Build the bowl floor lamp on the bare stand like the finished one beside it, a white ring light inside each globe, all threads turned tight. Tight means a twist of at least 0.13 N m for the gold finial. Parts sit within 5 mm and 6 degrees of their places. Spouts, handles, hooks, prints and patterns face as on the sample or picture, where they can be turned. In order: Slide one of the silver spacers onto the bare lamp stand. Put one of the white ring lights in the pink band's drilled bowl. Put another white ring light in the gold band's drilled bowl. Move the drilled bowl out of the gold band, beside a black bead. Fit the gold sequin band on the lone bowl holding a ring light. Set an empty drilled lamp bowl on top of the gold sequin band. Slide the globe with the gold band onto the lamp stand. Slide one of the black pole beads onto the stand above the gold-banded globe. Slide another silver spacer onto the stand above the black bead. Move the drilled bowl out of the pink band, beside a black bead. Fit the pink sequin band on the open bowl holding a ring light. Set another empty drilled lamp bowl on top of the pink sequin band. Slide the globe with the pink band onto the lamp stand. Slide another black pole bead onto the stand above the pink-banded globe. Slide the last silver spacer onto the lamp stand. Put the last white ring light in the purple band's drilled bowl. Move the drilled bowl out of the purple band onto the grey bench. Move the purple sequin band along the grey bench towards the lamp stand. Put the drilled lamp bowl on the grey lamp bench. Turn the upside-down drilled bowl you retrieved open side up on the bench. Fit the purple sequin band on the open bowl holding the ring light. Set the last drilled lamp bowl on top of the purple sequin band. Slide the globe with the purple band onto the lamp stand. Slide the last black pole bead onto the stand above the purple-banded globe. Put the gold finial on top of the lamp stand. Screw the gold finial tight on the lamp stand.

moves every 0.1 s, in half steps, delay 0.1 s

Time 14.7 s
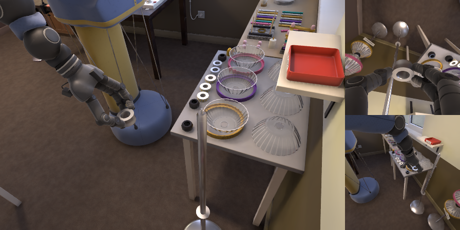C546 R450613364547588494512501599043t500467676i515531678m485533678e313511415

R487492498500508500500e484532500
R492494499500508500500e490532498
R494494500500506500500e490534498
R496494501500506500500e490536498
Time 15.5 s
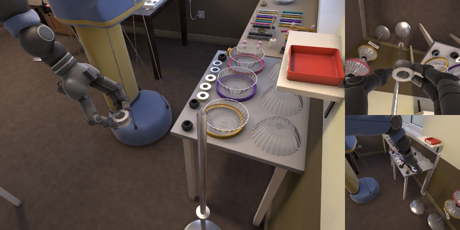C546 R447612362547587489522501598042t500467676i515531678m485533678e307522415

R505496506e499538496
R507494507500504500500e505536493
R509494508500504500500e505534493
R509494508e507532493
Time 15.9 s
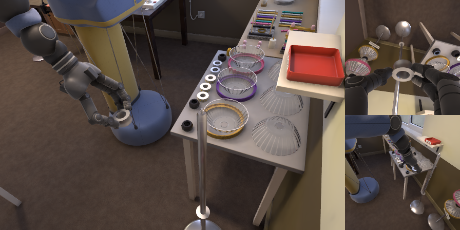C546 R448611363548587488524501597042t500467676i515531678m485533678e307529415

R512492511500502500500e507528493
R514492509e505524493
R514492509497502500500e507524493
R516492510
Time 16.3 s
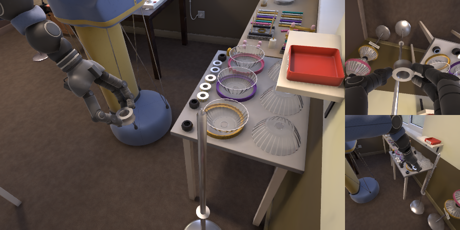C546 R451611364547587487526501597042t500467676i515531678m485533678e308534413

R516492510500502500500
R516490510
R518490511
R518490511499500499500
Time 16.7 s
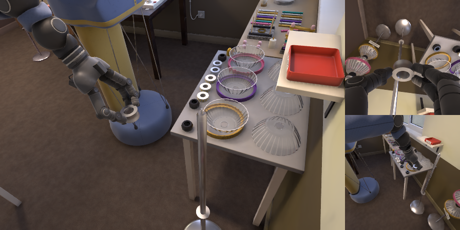C546 R454610365547587486527501596042t500467676i515531678m485533678e311539412

R518488511
R518486511
R519486510
R519486510
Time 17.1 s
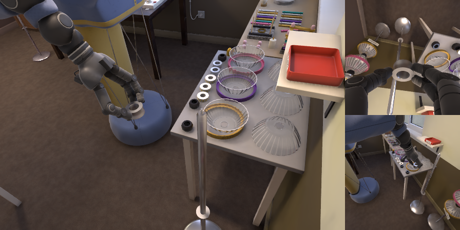C546 R458608367548586485527501596042t500467676i515531678m485533678e314543410

R521488511
R519486513
R519484513499498499500
R518484511
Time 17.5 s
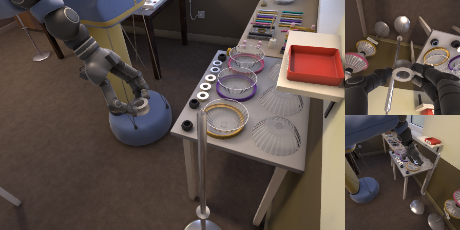C546 R462606368548586485527501596042t500467676i515531678m485533678e318549408

R516484510
R518484511
R518484511e510480494
R516484510500498500500
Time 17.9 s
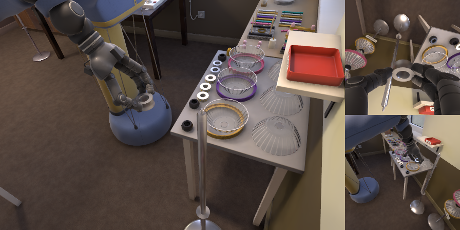C546 R466603370549586485526502596042t500467676i515531678m485533678e322552407

R516482510
R516486510
R515486511
R514486509e502478496
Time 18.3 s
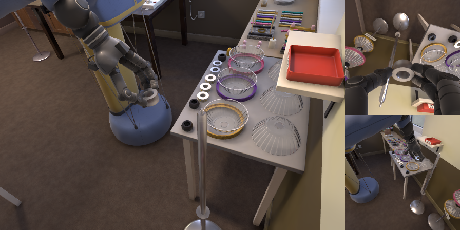C546 R470601371549586486526502597042t500467676i515531678m485533678e326550406

R514484509500498497500e500468497
R512478508e499472499
R514478509e507484496
R514484509e512494495
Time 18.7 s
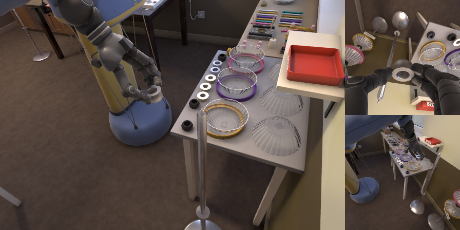C546 R472598373550586486525501597042t500467676i515531678m485533678e327547405

R511488509500498500500
R508486506
R505488506
R505488506
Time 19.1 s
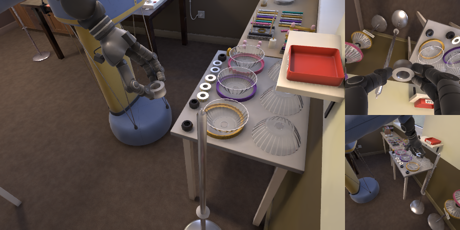C546 R475596374550586487524501597042t500467676i515531678m485533678e329547404

R507488507
R507488507
R505490506e501494499
R504492504
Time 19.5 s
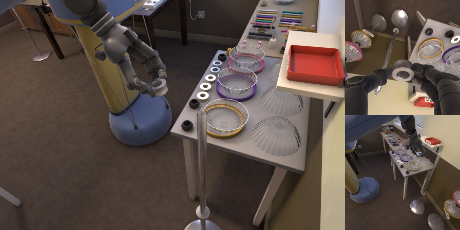C546 R476594374550586487524501597042t500467676i515531678m485533678e331547403

R504492504
R502494506
R501494504
hold
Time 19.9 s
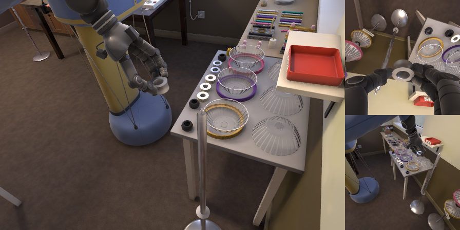C546 R477594375550586487524501597042t500467676i515531678m485533678e332546403

hold
R500496503
R506492498
R513486488
R524476473500500503500
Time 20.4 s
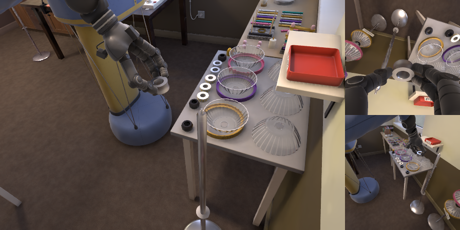C546 R478593374550585487524501597042t500467676i515531678m485533678e333546403

R535468458
R547456448501502504500
R550450442501504504500e586488480
R544454453500504506500e570470486
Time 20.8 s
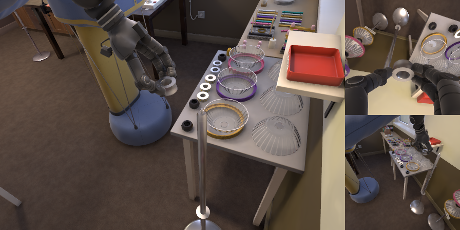C546 R485587365549587487524501597042t500467676i515531678m485533678e345547399

R534458462e550460490
R525460468500504503500
R526460466500504503500e543454497
R534464460498502504500e548442497
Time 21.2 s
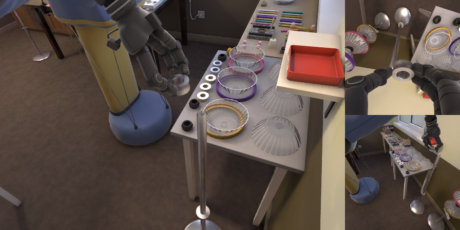C546 R493579356546588487526500597042t500467676i515531678m485533678e358540397

R540454451498502504500e562434498
R542462457e561446500
R536484468500502503500e549462502
R522496480e531476502
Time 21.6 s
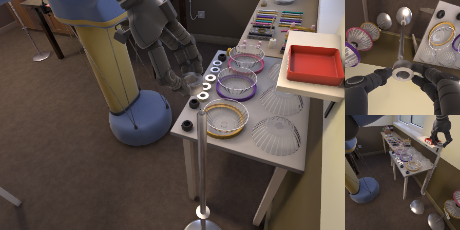C546 R501573346543589488527500596042t500467676i515531678m485533678e369528397

R515500490e520488501
R506500498497502500500
hold
R500496503
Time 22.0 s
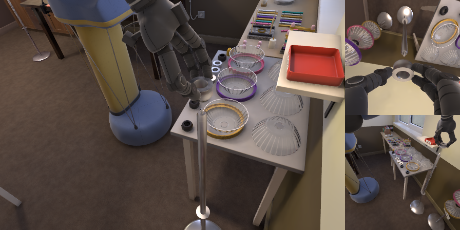C546 R504573343542590487528501596042t500467676i515531678m485533678e374524397

hold
R501500504
R502512509e500496500
R502526509501500499500e493492501
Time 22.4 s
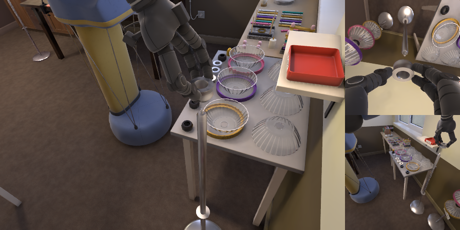C546 R505573343542590487528501596042t500467676i515531678m485533678e374524397

R501542507e487496501
R498554504e489506499
R500552503
R500540503
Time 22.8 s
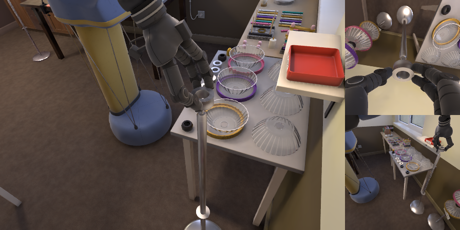C546 R505582343543590487528500596042t500467676i515531678m485533678e371523397

R500528503
R498520504
R498520504
R498526504
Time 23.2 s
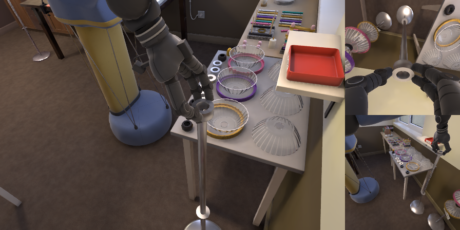C546 R505590343543589487528500596042t500467676i515531678m485533678e370526397

R500542503
R500562503
R500582503
R500594503
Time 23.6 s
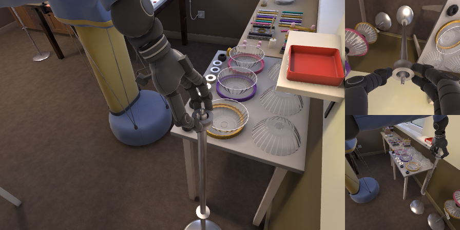C546 R505600343543590487528500596042t500467676i515531678m485533678e369530397

R500604503
R500606503
R500606503
R500608503
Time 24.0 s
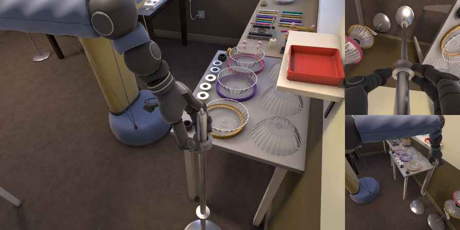C546 R505622343542590488528500596042t500467676i515531678m485532678e369539396

R500610503
R500608503e516538500
R500606503
R500608503
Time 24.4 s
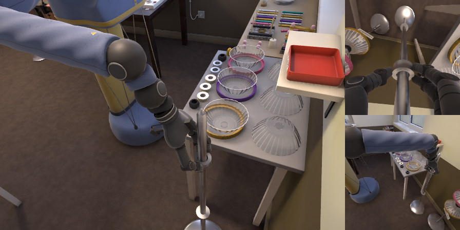C546 R505646343542590488528500596042t500467676i515531678m485532678e370547396

R501608501
R503608503
R501606501e531546505
R501606501e535546506
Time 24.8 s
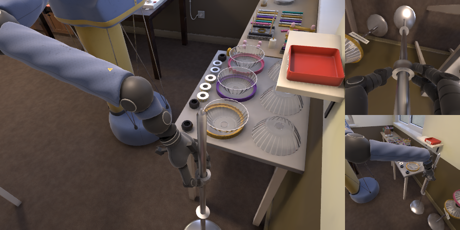C546 R505667343542590488528500596042t500467676i515531678m485532678e374556397

R503608503
R501608501
R503608503
R501608501
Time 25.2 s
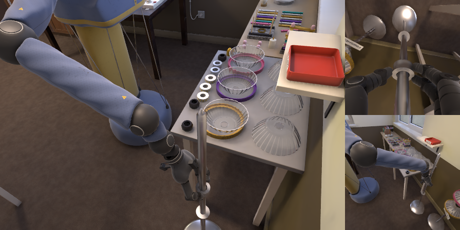C546 R505694343543590488528500596042t500467676i515531678m485532678e381566398

R503608503e553564517
R503604500
R501598501
R503586503
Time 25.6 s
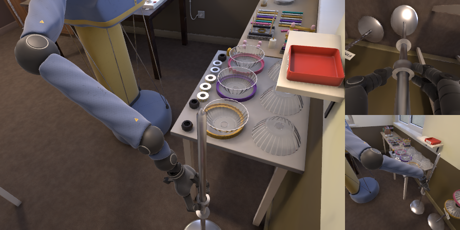C546 R505718343543590488528499596042t500467676i515531678m485532678e390579402

R503560503
R503532500
R503510500
hold
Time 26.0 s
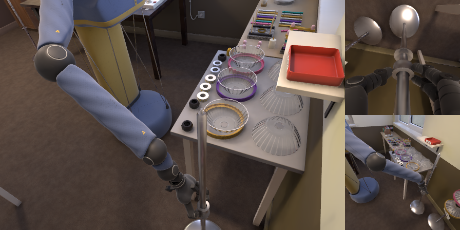C546 R505733343543590488528500596042t500467676i515531678m485532678e396588405

hold
R501502501499500499500
R503512503497500497500
R503522503
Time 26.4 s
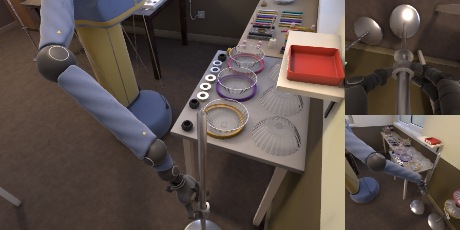C546 R505734343543589487528500596042t500467676i515531678m485532678e396589406

R503526503497502497500
R503522503
R501516501
R501512501
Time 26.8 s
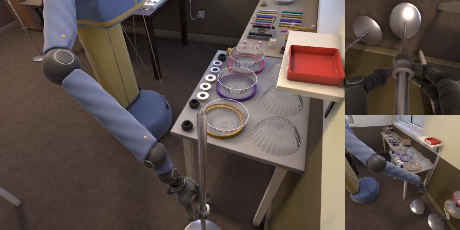C546 R505740344544589486529501596042t500467676i515531678m485532678e397594408

R503510503500500500500t500511497i500492498m500490497
R501504501t500504499i500497499m500497499
Rt500499500i500501500m500501500
Rt500498500i500502500m500502500
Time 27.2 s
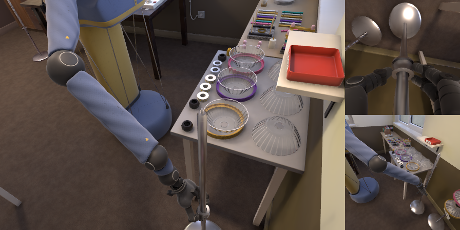C546 R505743344544589486529501596043t500466676i515531677m485532678e399596409

R501496501499500501500t500497500i500503500m500503500
Rt500496500i500504500m500504500
Rt500491500i500511500m500509500
Rt500493500i500509500m500507500
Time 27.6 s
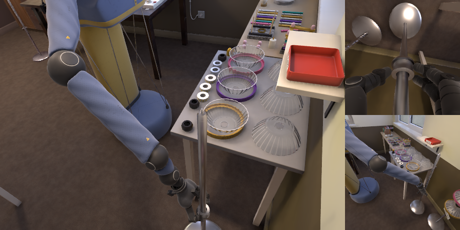C546 R506743344544589486529501596050t500463677i515534677m485536678e400596409

hold
hold
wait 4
R497494503
hold
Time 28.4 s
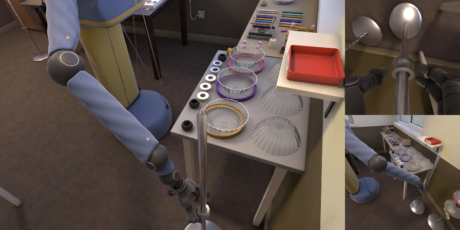C546 R505743343544589486529501596064t500456676i515543677m485542678e399596409

hold
hold
R488494505
R473490508t500498500i500502500m500502500
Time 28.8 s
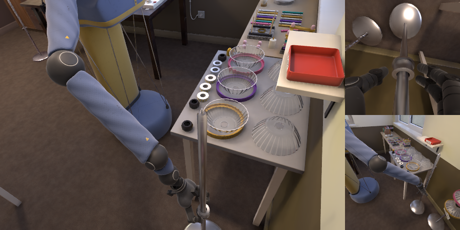C546 R505743344544589486529501596064t500456676i515543677m485542678e399596409

R454486514
R443482521e447480485
R451480520
R468474518501496501500
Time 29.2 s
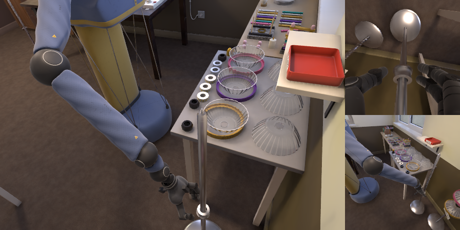C546 R495740346544589485529502596067t500455676i515544677m485544678e389592406

R481456524503494503500
R485434532503492503500
R488414540501488504500
R496402546502486506500
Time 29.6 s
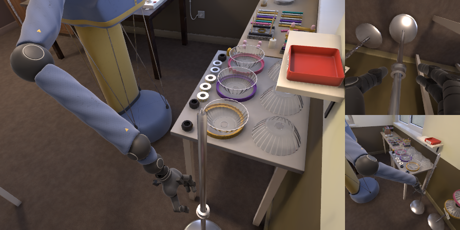C546 R491730352543590488524501597067t500454676i515544677m485544678e379584403

R503396548504484507500e477440486
R507394550502482509500e485440486
R511396552502480509500e492444488
R512398553504480510500
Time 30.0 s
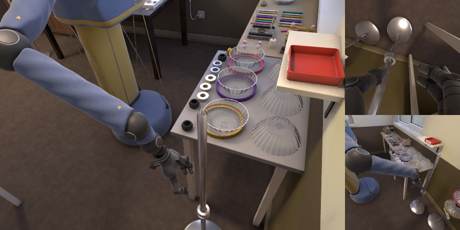C546 R491709362539592493513502599067t500454676i515544677m485544678e371571399

R515398553502480511500
R516398555502478511500
R518400559502476511500
R520402562502476511500
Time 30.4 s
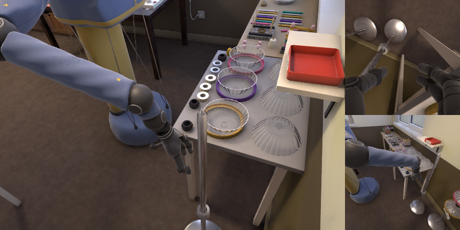C546 R494689373534594499498501600067t500454676i515544677m485544678e369560397

R521404567501476513500e533460495
R521406567501476513500e534460496
R522410571499476511500e537464497
R525414577498476513500e544468499
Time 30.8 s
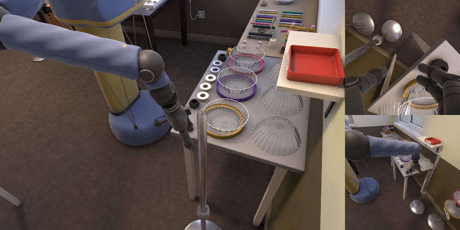C546 R498669387526596504480501598067t500454676i515544677m485544678e373552396

R526420581498476513500e552468499
R529424587498476513500e559468501
R528434595498476513500e565472501
R531446601498476513500e572476503
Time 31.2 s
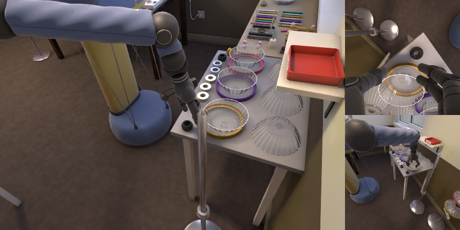C546 R503653404518598505464502593067t500454676i515544677m485544678e381544396

R529464605496476511500
R531480608496478511500e583464509
R528502611496478511500e588466513
R528516611495478510500e592468517
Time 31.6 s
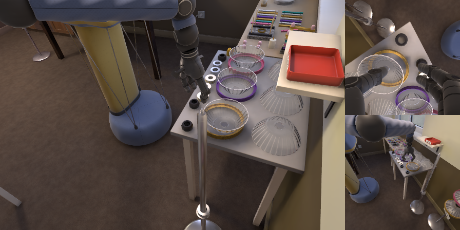C546 R509647425510599505449501586067t500454676i515544677m485544678e396538398

R525538604497482508500e595482523
R522548595495482507500e591498524
R517562589497484505500e583522525
R516570582497486505500
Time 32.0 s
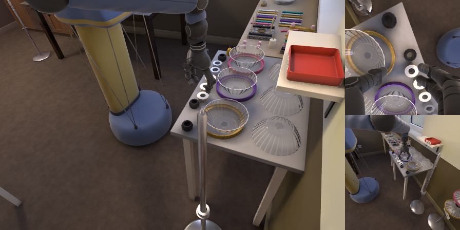C546 R514657446503600502437501578067t500454676i515544677m485544678e416534402

R513574566498488504500
R510570550497490503500
R505554533499492501500
R503532519
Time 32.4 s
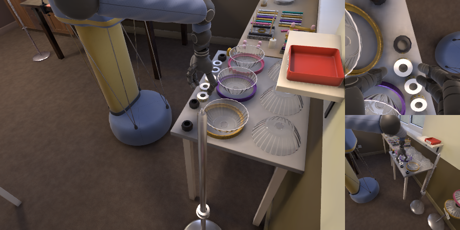C546 R516673459500600500431500572067t500454676i515544677m485544678e431541407

R501512507499498499500
hold
R500496503500500500500
hold
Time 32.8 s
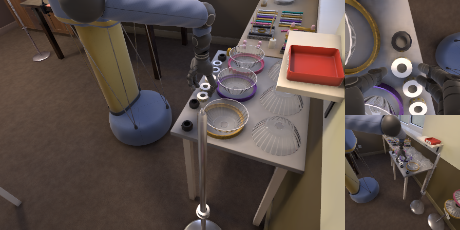C546 R517676460500600500430500571067t500454676i515544677m485544678e433544409

R499500501
R500508500
R500516500
R500524500
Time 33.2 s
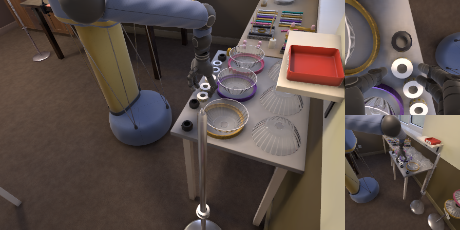C546 R517677460500600500430500571067t500454676i515544677m485544678e434545409

R500528497
R501526499
R501518501
R498510504e504504502
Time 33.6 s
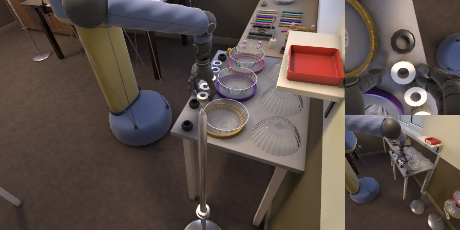C546 R517683459500600500430500571067t500454676i515544677m485544678e434549409

hold
hold
Rt500504500i500496500m500496500
Rt500505500m500495500
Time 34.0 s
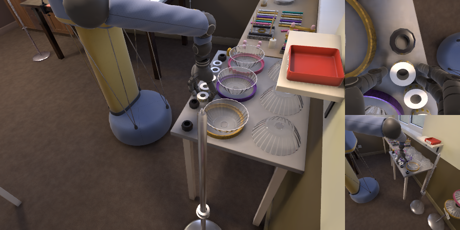C546 R517684459500600500430500571067t500454676i515544677m485544678e435549409

Rt500505500i500496501
Rt500505500i500496501m500495500
Rt500505500i500496500m500495500
Rt500505500i500495500
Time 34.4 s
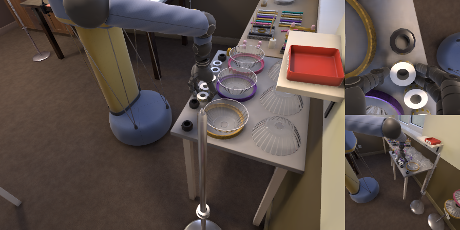C546 R517684459500600500430500571056t500460677i515539678m485538678e435549409

Rt500505500i500495500m500495500
Rt500499500i500495500m500501500
Rt500499500i500495500
Ri500495500
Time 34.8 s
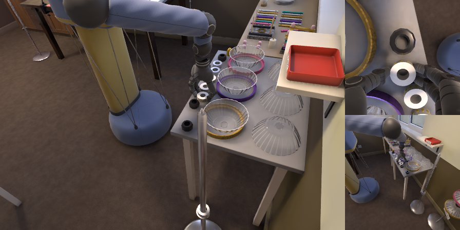C546 R517684459500600500430500571051t500462677i515534678m485537678e435549409

Rt500505499i500499500m500497500
Rt500508498i500498499m500495499
Rt500511498i500496499m500493499
Rt500509498
Ri500494499
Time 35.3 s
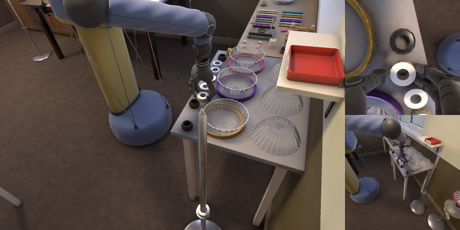C546 R517684459500600500430500571049t500464676i515534678m485536678e435549409

Rm500493499
hold
R500494503
R500484503
R499472501
R500460503
R501452504
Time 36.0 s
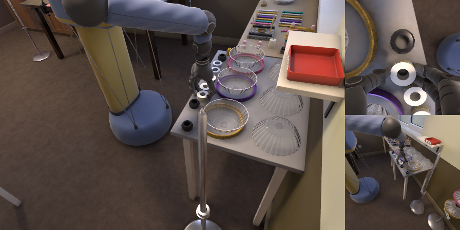C546 R517681459500600500430500571048t500464676i515534678m485536678e434547409

R505446512500498500500
R509442522500496500500
R522436540500492500500
R533436556499490501500e547464523
